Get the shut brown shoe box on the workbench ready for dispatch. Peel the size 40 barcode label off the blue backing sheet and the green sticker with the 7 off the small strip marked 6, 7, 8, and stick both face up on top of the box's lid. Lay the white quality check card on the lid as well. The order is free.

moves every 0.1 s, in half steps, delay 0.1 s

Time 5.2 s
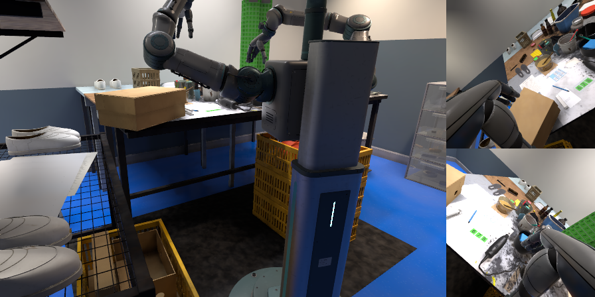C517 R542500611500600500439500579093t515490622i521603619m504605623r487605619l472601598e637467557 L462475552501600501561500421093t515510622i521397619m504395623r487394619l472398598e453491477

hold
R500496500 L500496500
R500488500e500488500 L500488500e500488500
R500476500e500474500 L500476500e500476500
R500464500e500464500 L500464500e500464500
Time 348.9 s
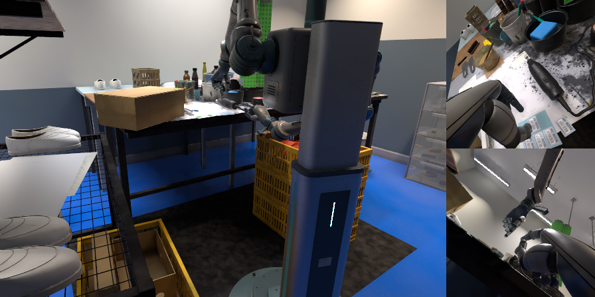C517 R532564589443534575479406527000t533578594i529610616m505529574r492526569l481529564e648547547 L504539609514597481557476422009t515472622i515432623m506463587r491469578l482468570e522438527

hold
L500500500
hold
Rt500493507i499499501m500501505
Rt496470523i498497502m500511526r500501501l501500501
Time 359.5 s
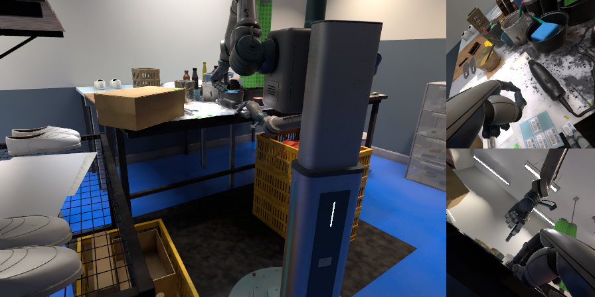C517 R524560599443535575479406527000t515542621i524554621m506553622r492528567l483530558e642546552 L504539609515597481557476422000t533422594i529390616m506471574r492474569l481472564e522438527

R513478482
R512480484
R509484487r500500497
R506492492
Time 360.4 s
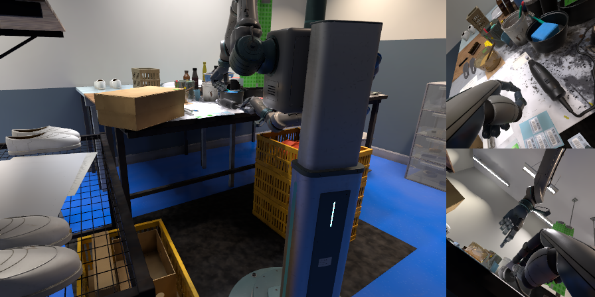C517 R528555595443535575479406527000t515542621i524554621m506553622r492528564l483531557e646545552 L504538609515597481557476422000t533422594i529390616m506471574r492474569l481472564e522438527

R500466500e501470496 L500468500e500466500
R500452500e500456500 L500454500e498456499
R500446500e502454504 L500446500e499454494
R500454500e502458501 L500452500e500458497
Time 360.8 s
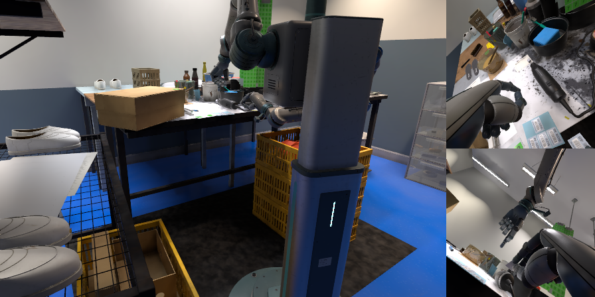C517 R528547595443534575479406527000t515542621i524554621m506553622r492528564l483531557e646537551 L504530609515597481557476422000t533422594i529390616m506471574r492474569l481472564e522430526

R500462500e500460500 L500462500e500460500
R500462500e500460500 L500464500e502460501
R500462500e498460499 L500464500e502460501
R500472500e498464496 L500472500e501464506
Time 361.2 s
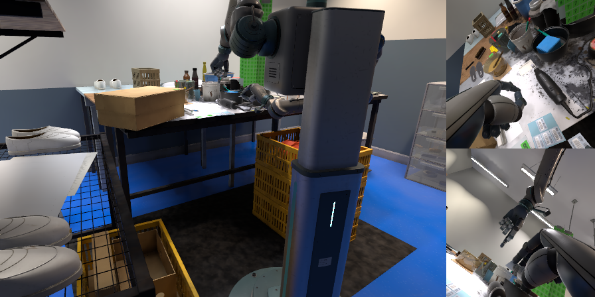C517 R528538595443534575479406527000t515542621i524554621m506553622r492528564l483531557e646528551 L504521609514597481557476422000t533422594i529390616m506471574r492474569l481472564e522421526

Le499482504
hold
hold
L500498500
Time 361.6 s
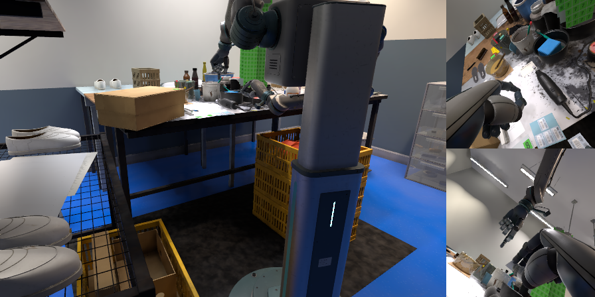C517 R528536594443535575479406527000t515542621i524554621m506553622r492528564l483531557e646526551 L504519609515597480557476422000t533422594i529390616m506471574r492474569l481472564e522419527

hold
hold
Le477498498
Le455496495
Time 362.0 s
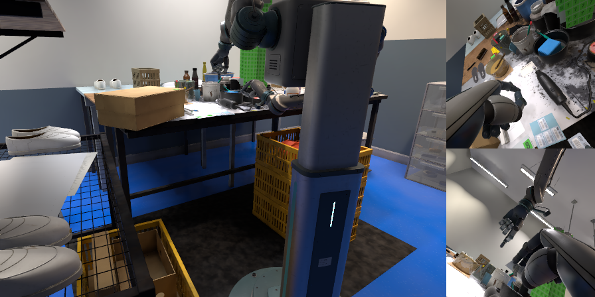C517 R528536595443534575479406527000t515542621i524554621m506553622r492528564l483531557e646526551 L504519609515597481557476422000t533422594i529390616m506471574r492474569l481472564e522418527

Rt502510496 Le445500495
Le443504494
Le440508494
Le437510495
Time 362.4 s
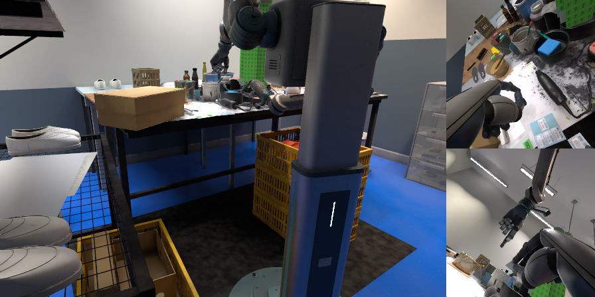C517 R528536595443535575479406527000t516542621i524554621m506553622r492528564l483531557e646526551 L504519609515597481557476422000t533422594i529390616m506471574r492474569l481472564e508419525

Le435516495
Le435522495
L500502500e435528495
Le435532495
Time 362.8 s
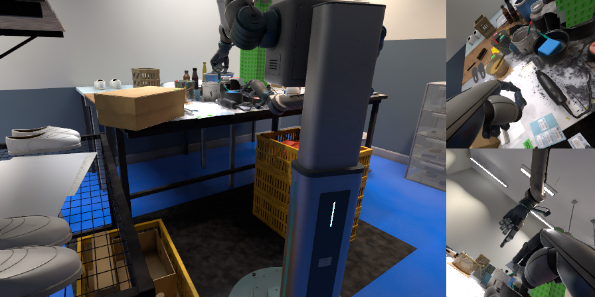C517 R528536595443535575479406527000t516542621i524554621m506553622r492528564l483531557e646526551 L504519609515597480557476422000t533422594i529390616m506471574r492474569l481472564e493423524

Le435540495
Le436546497
Le440550499
L502500501502502501500e444554500
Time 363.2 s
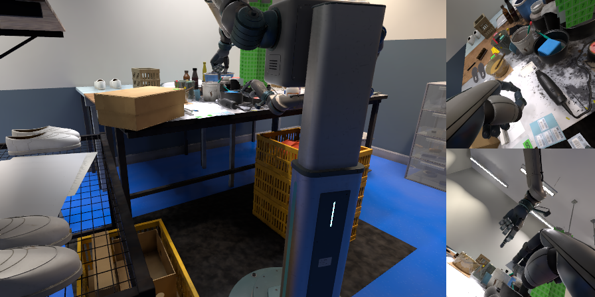C517 R528536595443535575479406527000t516542621i524554621m506553622r492528564l483531557e646526551 L504519609515597480557475422000t533422594i529390616m506471574r492474569l481472564e480433523

Le450558499
L500500500500500500500e456562500
Le460564501
L490498493502502501500e464550489
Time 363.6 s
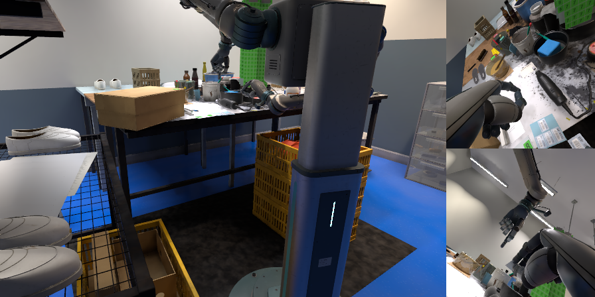C517 R528536595443535575479406527000t516542621i524554621m506553622r492528564l483531557e646526551 L504519609514597481557476421000t533422594i529390616m506471574r492474569l481472564e472442523

L474494482506508502500e462530468
L455486466512516501500e451518438
L440480450514524500500e439524410
R489492495498498499500 L427476441518528503500e437536389
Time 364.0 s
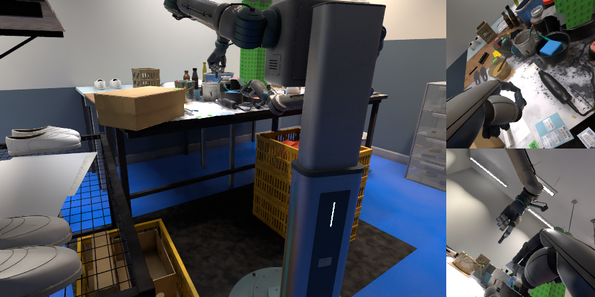C517 R528536595443535575479406527000t516542621i524554621m506553622r492528564l483531557e646526551 L497517604512598486550482416000t533422594i529390616m506471574r492474569l481472564e459452511

R472480488495492497500 L421476439518528503500e445548380
R453466479492486494500 L421478439518528503500
R435454471490482490500 L424480441518528503500
R418448467489478487500 L421482442517528500500
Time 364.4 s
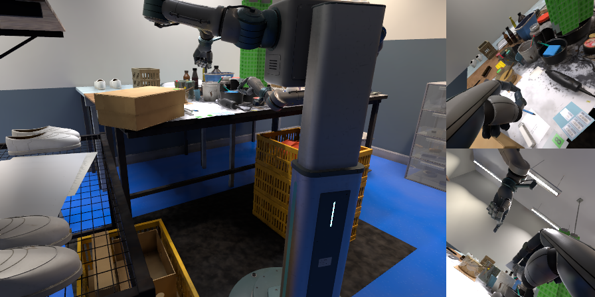C517 R520531591439540568474408530000t516542621i524554621m506553622r492528564l483531557e642524555 L479511591507600498531496405000t533422594i529390616m506471574r492474569l481472564e449464484

R412454465490476486500e442484533 L418484442518528496500
R407458466492476487500e434482531 L414488442517528493500
R404464466492476487500e428474532 L414490442516528492500
R405470467494476488500e425466533 L416496445516528492500
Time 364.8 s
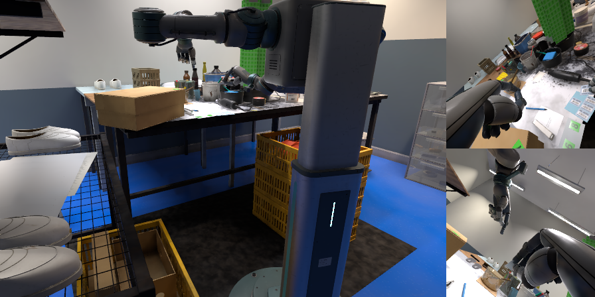C517 R500521583433550554460413530000t516542621i524554621m506553622r492528564l483531557e628520562 L461508579511599510511509401000t533422594i529390616m506471574r492474569l481472564e451479463

R404472469494476488500e422460531 L416504445517528493500
R403480471494478488500e416462522 L419518448515524493500
R400488471495482489500e413466509 L423536453512518494500
R398498472497486490500e406472497 L428552456509512494500
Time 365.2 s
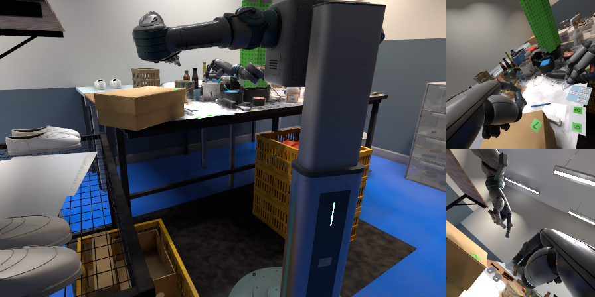C517 R479516576429558540448419525000t516542621i524554621m506553622r492528564l483531557e609512566 L444510568519596519493521402000t533422594i529390616m506471574r492474569l481472564e455488454

R399508473499488492500e408478484 L436566462503510495500
R398514474499488494500e406480473 L447564467502508497500
R397516476499488494500e408480464 L460550477504506498500
R416520480499492494500e422486462 L476530485
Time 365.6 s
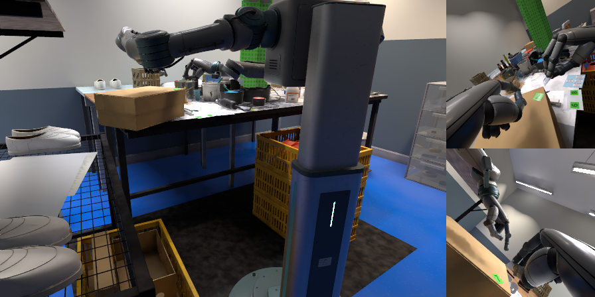C517 R459517570429562534442422521000t516542621i524554621m506553622r492528564l483531557e594508563 L432521561524595521488525404000t533422594i529390616m506471574r492474569l481472564e456491453

R443522487500496497500e447496465 L490512493
R471522496e470506474
R489520502e487510484
R496512502e497508490
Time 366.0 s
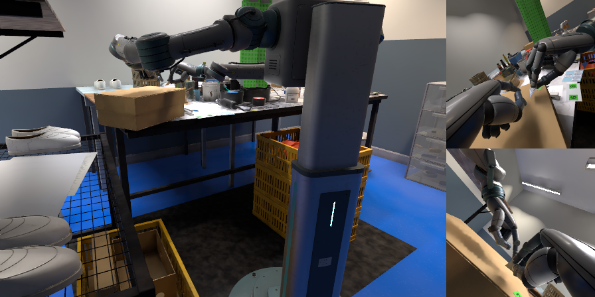C517 R445522566429564530439423519000t516542621i524554621m506553622r492528564l483531557e580507555 L428525558524594522487526404000t533422594i529390616m506471574r492474569l481472564e456492453

R499506502
hold
hold
L500500500
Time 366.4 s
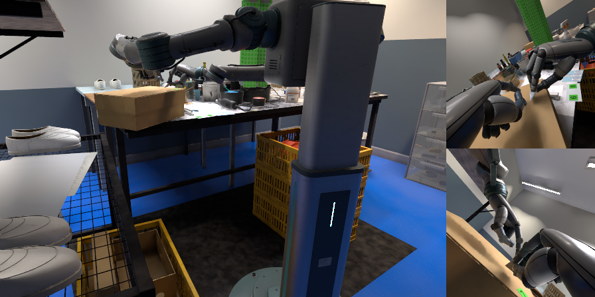C517 R445523567429564530439423519000t516542621i524554621m506553622r492528564l483531557e580508555 L428525559524594522487526404000t533422594i529390616m506471574r492474569l481472564e456492453

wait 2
R496504502
R493508503
R493510503
R496510502
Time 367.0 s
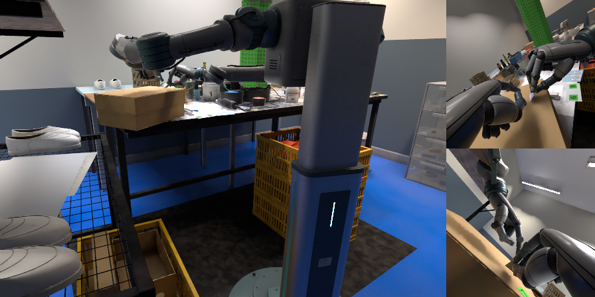C517 R444524567429564530439423519000t516542621i524554621m506553622r492528564l483531557e580508554 L428525559524594522487526404000t533422594i529390616m506471574r492474569l481472564e456492453

R500508500
R501506498
R503504500
R503504500
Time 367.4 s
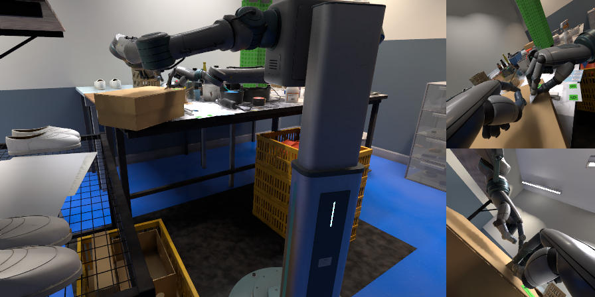C517 R443526567429564530439423519000t516542621i524554621m506553622r492528564l483531557e579509553 L428525559524594522487526404000t533422594i529390616m506471574r492474569l481472564e456492453

R503504500
R501504498
hold
hold
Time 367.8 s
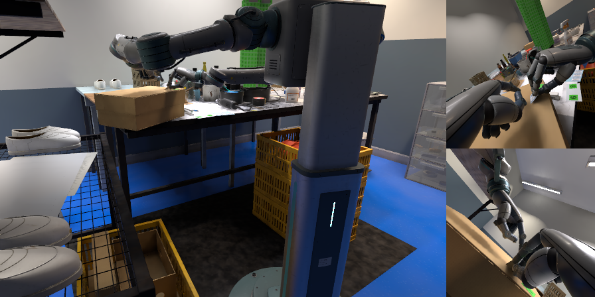C517 R444527567429564531439423519000t516542621i524554621m506553622r492528564l483531557e580509553 L428525559524594522487526404000t533422594i529390616m506471574r492474569l481472564e456492453

hold
Rt500505498i499497499m499497498r500500499
R499498502t500501500i500499500m500501500r500500499
Rt500498500i500502500m500502500r499500500
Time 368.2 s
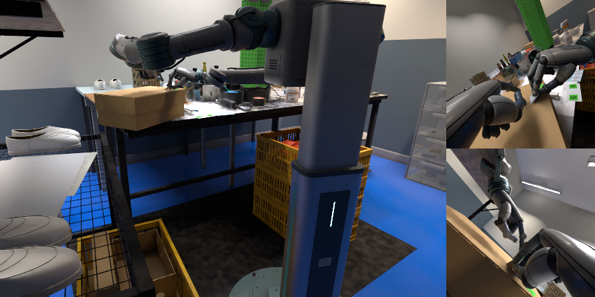C517 R444527567429564530439423519000t516542621i524554621m506553622r492528564l483531557e580509553 L428525559524594522487526404000t533422594i529390616m506471574r492474569l481472564e456492453

Rt500496500i501505500m501504500r499500500
Ri501506501m500503500r500500499
Ri500502500r500500499
Ri499496500
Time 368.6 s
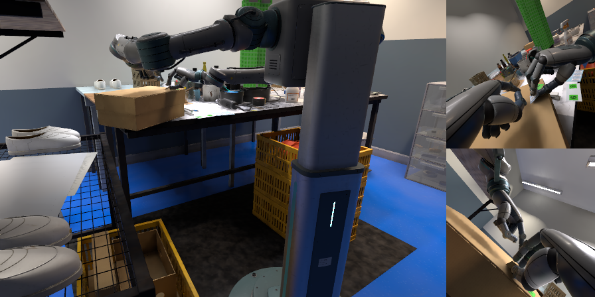C517 R444527567429564530439423519005t516538621i525559621m507557622r492528564l483531557e580509553 L428525559524594522487526404000t533422594i529390616m506471574r492474569l481472564e456492453

Ri499492499
L500500500498502499500
L502502501495504497500
L500504503491506496500
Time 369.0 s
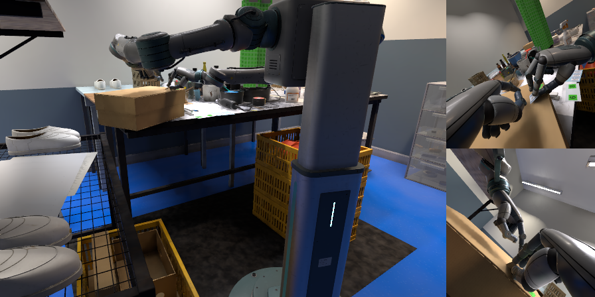C517 R444526567429564530439423519002t516538621i524552620m506557622r492528564l483531557e580509553 L429525559526594520486525404000t533422594i529390616m506471574r492474569l481472564e456491454

L502506504485510494500
L503508502480514491500
Rt501499500 L503508502478514489500
L506510502483512490500
